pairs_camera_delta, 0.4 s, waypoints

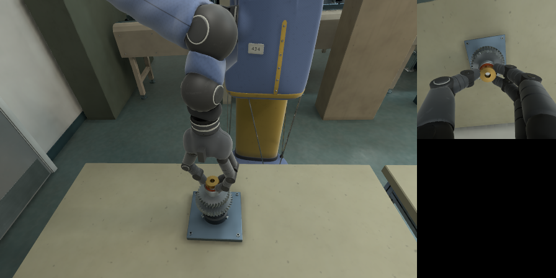R 7 107 583, 7 74 67, 96 13 -25, 24, tips 0 -24 176, 15 23 177, -15 23 177. Base. Camera 649, -7 -74 -67

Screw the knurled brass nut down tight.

position x=+1 y=-1 z=+0 rotation rx=+3.3 ry=+32.6 rz=+29.7 grip=-15 thumb thumb_x=+0 thumb_y=+28 thumb_z=-13 index index_x=+0 index_y=-21 index_z=-7 middle middle_x=+0 middle_y=-23 middle_z=-8 | base forward=+0 left=+0 turn_left=+0.0
